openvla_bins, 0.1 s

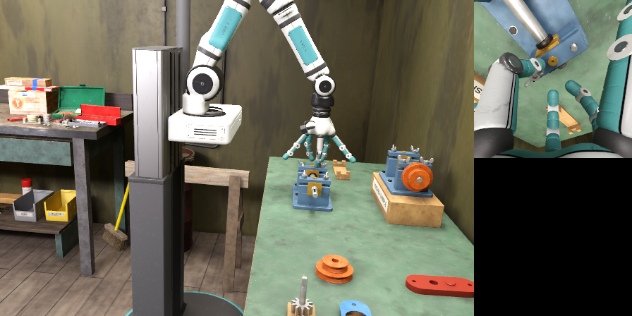R 274 4 1516, -3 96 27, 11 -27 96, 40, tips 0 -31 148, 109 -35 133, 16 22 147, -15 22 147, -113 -37 129. Base. Camera 528, 4 -96 -28

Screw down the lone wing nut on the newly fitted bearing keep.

133 127 134 128 128 128 63 128 128 128 128 128 128 128 128 128 128 128 128 128 128 128 128 128 128
